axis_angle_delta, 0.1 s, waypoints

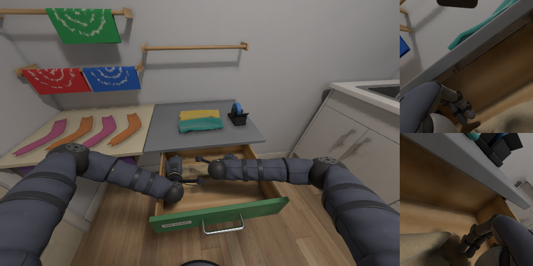R 551 -146 687, 16 -21 -97, 82 -52 25, 19, tips 15 29 124, 23 63 125, 6 64 125, -10 40 66, -21 39 60. L 565 104 692, 55 4 -84, -82 -17 -55, 19, tips 15 -29 124, 24 -64 125, 6 -64 125, -10 -40 66, -21 -39 60. Base. Head 0 39. Camera 136 0 1256, 78 0 -63, 0 -100 0

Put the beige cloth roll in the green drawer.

right position: 0.0 0.0 -0.1; rotation: 0.95 0.19 0.24 0.4; gripper: 1.9; thumb: -0.1 0.1 0.0; index: 0.0 0.1 0.1; middle: 0.0 0.0 0.0; ring: 0.0 0.0 0.0; little: 0.0 0.0 0.0
left position: 0.0 0.0 -0.1; rotation: -0.11 0.99 0.02 0.4; thumb: 0.0 0.0 0.0; index: -0.1 0.0 0.0; middle: 0.0 0.1 0.0; ring: 0.0 0.0 -0.1; little: 0.1 0.1 0.1
base: -0.1 0.0 0.0
head: -0.7 -0.2
